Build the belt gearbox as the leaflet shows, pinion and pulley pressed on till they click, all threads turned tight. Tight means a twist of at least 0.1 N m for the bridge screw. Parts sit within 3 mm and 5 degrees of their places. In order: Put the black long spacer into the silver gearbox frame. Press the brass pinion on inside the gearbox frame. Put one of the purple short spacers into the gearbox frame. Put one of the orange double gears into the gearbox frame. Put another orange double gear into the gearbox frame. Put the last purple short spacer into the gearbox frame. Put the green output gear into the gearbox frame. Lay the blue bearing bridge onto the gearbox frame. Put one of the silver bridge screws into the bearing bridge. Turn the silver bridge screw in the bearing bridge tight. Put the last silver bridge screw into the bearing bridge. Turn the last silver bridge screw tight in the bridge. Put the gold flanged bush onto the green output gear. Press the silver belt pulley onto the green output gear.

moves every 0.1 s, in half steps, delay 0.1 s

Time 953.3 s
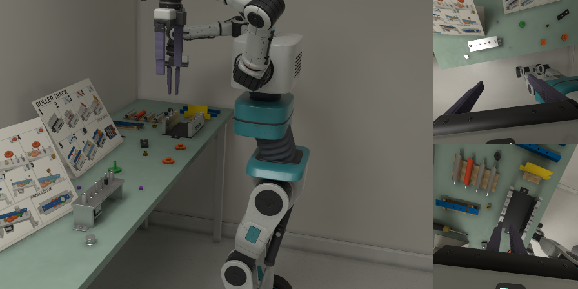C520 R455642802500600500600500494020e527568822 L468579617500600500527500596128e532529581

hold
hold
hold
Le494508493
hold
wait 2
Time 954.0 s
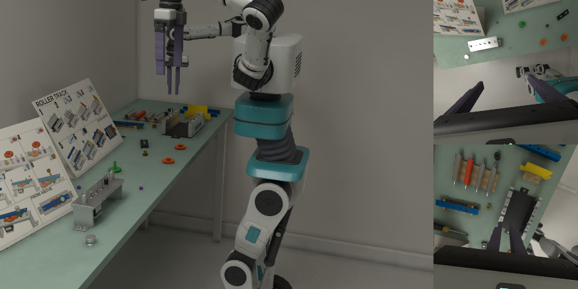C520 R455642802500600500600500494020e528568822 L468579618500600500527500596128e531530580

hold
hold
Le494506493
hold
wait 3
Le495506496
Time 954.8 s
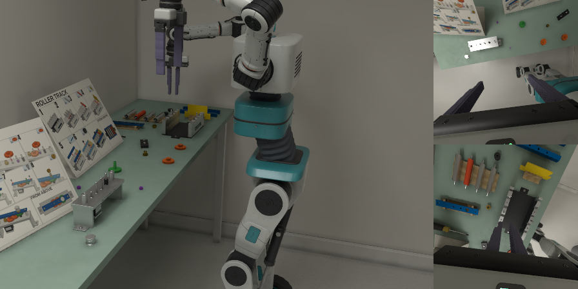C520 R455642802500600500600500494020e527568822 L469579618500600500527500596128e530531580

hold
Le494508493
hold
hold
hold
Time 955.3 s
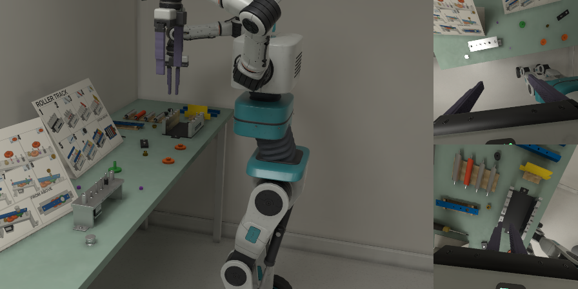C520 R455642802500600500600500494020e528568822 L468579618500600500527500596128e529533578

hold
Le495506496
hold
hold
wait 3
Le493506495
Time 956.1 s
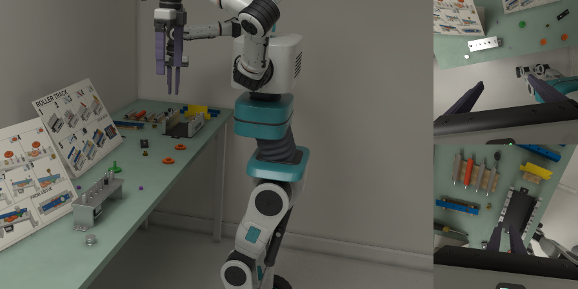C520 R455642802500600500600500494020e528568822 L469579618500600500527500596128e528533578

hold
hold
hold
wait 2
Le513484511
Le525470525
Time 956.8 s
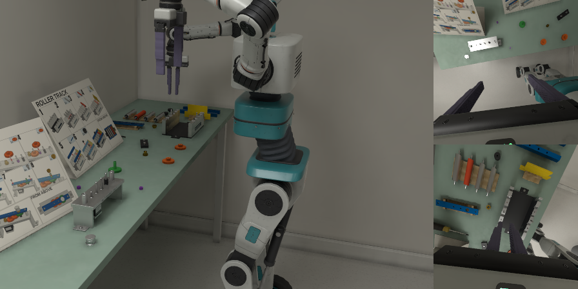C520 R455642802500600500600500494020e528568822 L468579618500600500527500596128e528534577

Le525474525
hold
hold
hold
hold
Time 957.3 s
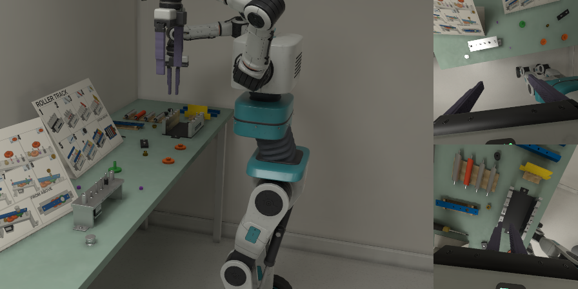C520 R455642802500600500600500494020e528568822 L468579618500600500527500596128e532530581

hold
hold
hold
Le494506493
hold
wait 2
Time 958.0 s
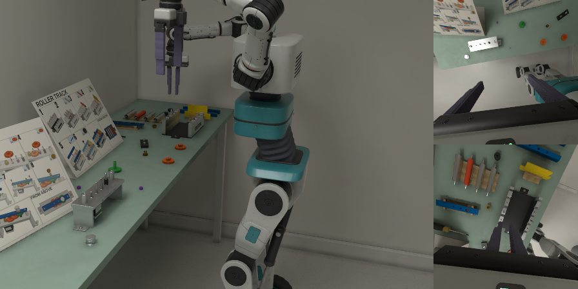C520 R455642802500600500600500494020e528568822 L468579618500600500527500596128e531530581

hold
hold
Le494506493
hold
hold
hold
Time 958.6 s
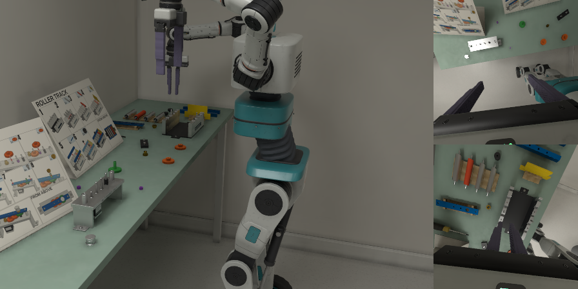C520 R455642802500600500600500494020e527568822 L469579617500600500527500596128e530531580

hold
Le495506496
hold
Le494508493
hold
hold
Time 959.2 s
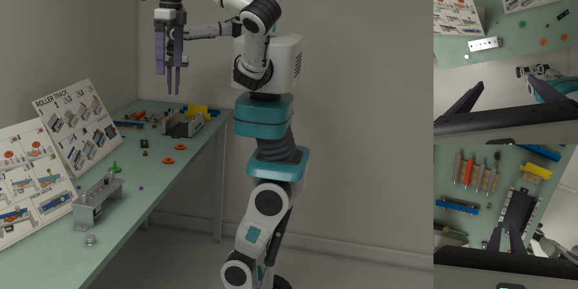C520 R455642802500600500600500494020e527568822 L468578618500600500527500596128e529532579

hold
hold
Le495506496
hold
hold
hold
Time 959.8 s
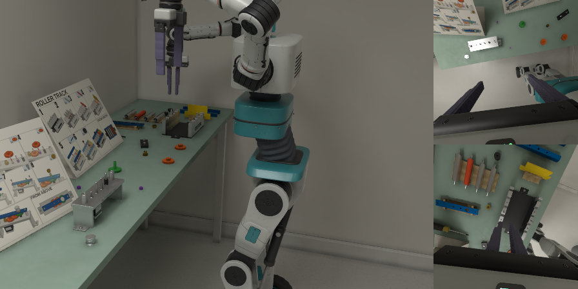C520 R455642802500600500600500494020e528568822 L469579618500600500527500596128e529533578

hold
hold
Le493506495
hold
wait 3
Le505494504
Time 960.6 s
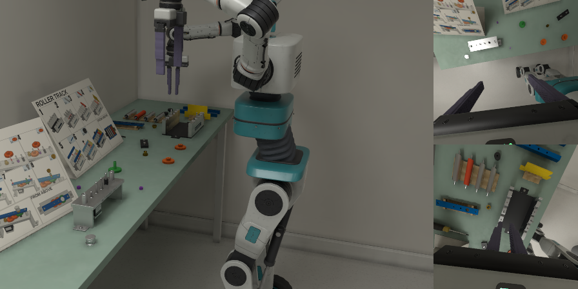C520 R455642802500600500600500494020e527568822 L468579618500600500527500596128e528534577

Le518480515
Le525470525
Le520478521
hold
hold
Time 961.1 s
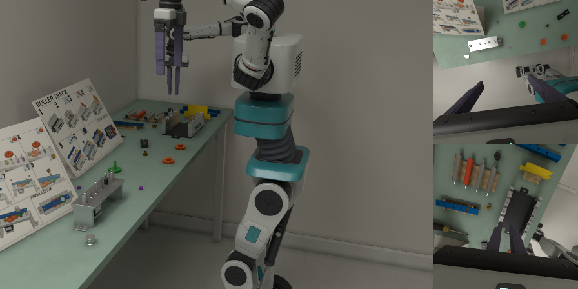C520 R455643802500600500600500494020e527568822 L469579618500600500527500596128e532529581

hold
hold
hold
Le492508493
hold
hold
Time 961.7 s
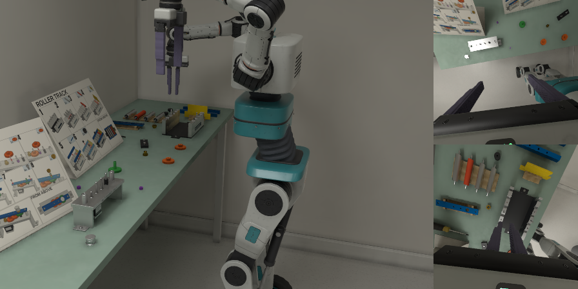C520 R455642802500600500600500494020e528568822 L468578618500600500527500596128e531530581

hold
hold
hold
Le494506493
hold
hold
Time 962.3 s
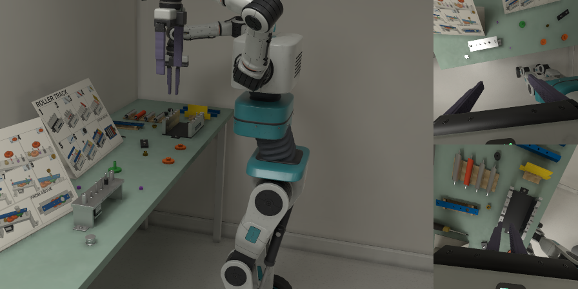C520 R455642802500600500600500494020e527568822 L469578618500600500527500596128e531531580

hold
hold
Le493508495
hold
hold
hold
